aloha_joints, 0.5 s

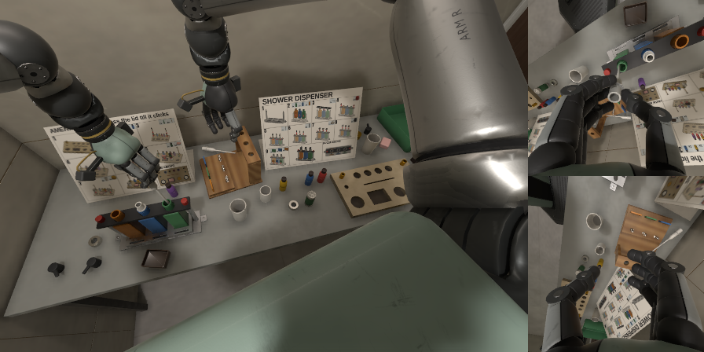R joints 120 23 -114 94 -77 27 143, 551 -124 347, -1 0 -100, 97 26 -1, 47, tips 0 -33 145, 23 25 146, 0 31 146, -23 25 147. L joints 117 27 -117 99 -67 28 31, 526 113 306, -8 -11 -99, 65 74 -14, 13, tips 0 15 145, 23 -8 145, 0 -16 147, -23 -9 144. Torso joints 827. Base. Head -26 55. Camera 121 -31 743, 51 -25 -82, -43 -90 0
[2.047, 0.466, -2.038, 1.734, -1.175, 0.488, 0.545, 0.10, 0.000, 0.015, 0.145, 0.023, -0.008, 0.145, 0.000, -0.016, 0.147, -0.023, -0.009, 0.144, 2.090, 0.398, -1.985, 1.643, -1.345, 0.464, 2.505, 0.37, 0.000, -0.033, 0.145, 0.023, 0.025, 0.146, 0.000, 0.031, 0.146, -0.023, 0.025, 0.147, 0.827, 0.000, 0.000, 0.000, -0.446, 0.959]

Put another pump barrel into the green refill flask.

[1.941, 0.457, -2.094, 1.733, -1.079, 0.375, 0.553, 0.00, 0.000, 0.007, 0.142, 0.023, -0.008, 0.145, 0.000, -0.003, 0.142, -0.023, -0.008, 0.144, 2.093, 0.398, -1.984, 1.644, -1.347, 0.466, 2.505, 0.37, 0.000, -0.033, 0.145, 0.023, 0.026, 0.146, 0.000, 0.031, 0.146, -0.023, 0.025, 0.146, 0.826, 0.000, 0.000, 0.000, -0.445, 0.959]
